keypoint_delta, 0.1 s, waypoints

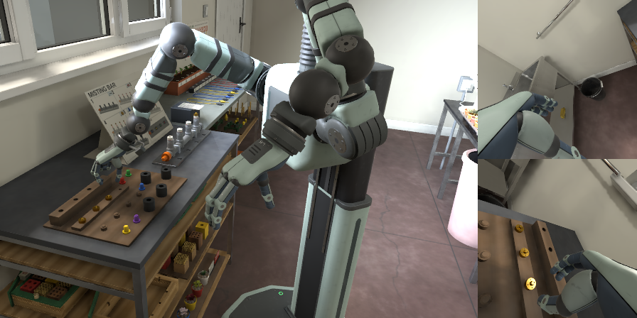R -372 580 1030, -2 100 -1, -95 -2 -30, 35, tips 13 15 105, 20 63 105, 5 62 105, -8 34 55. L 20 318 490, 0 100 0, 91 0 42, 81, tips 13 10 103, 18 -89 104, 3 -89 105, -11 -90 102. Base. Camera 662, 2 43 90, 100 -5 0

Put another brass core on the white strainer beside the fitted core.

R496517489505499503496499500t500500500i500500500m500500500r500500499 L500500501499500499499499499 B500500501
